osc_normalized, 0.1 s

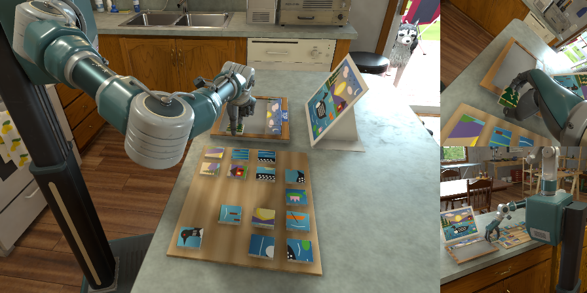R 479 -73 987, -2 -2 -100, 39 92 -2, 46, tips 15 14 124, 24 74 125, 6 75 125, -10 43 57, -22 41 51. Base. Camera 286 -835 1472, 15 80 -58, 98 -20 -2

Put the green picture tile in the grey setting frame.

[0.081, 0.130, 0.001, -0.001, -0.006, -0.240, 0.36, 0.000, 0.000, 0.000, 0.000, 0.000, 0.000, 0.000, 0.000, 0.000, 0.000, 0.000, 0.000, 0.000, 0.000, 0.000, 0.000, 0.000, 0.000]
